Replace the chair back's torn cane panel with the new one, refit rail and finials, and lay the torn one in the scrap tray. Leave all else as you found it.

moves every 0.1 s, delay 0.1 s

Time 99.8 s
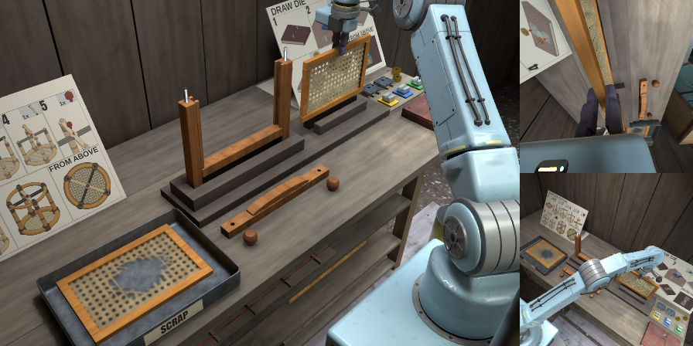C539 R553639544500600500567500426011e573578465

R500494493
R500488485
R498478474
R494472465
R485468461
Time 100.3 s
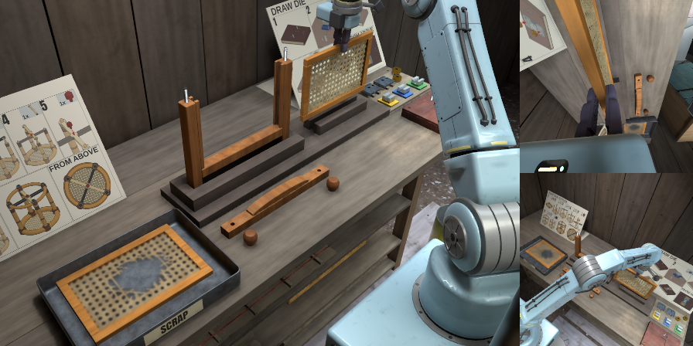C539 R552631533500600500567500425011e574566456

R477468461
R469469462
R464469463
R463470465
R463470466
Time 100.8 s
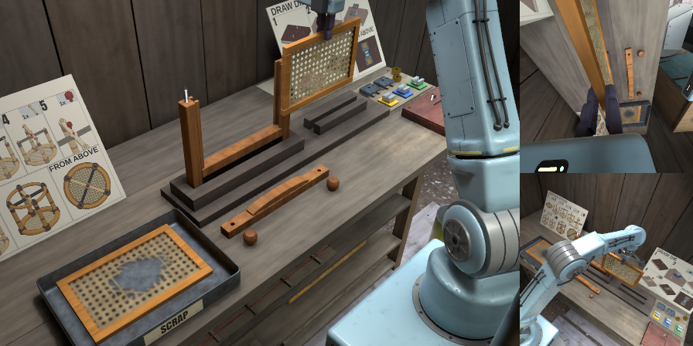C539 R535614513500600500567500425011e569553439

R463469465
R463470465
R464471466
R463470465
R463470465
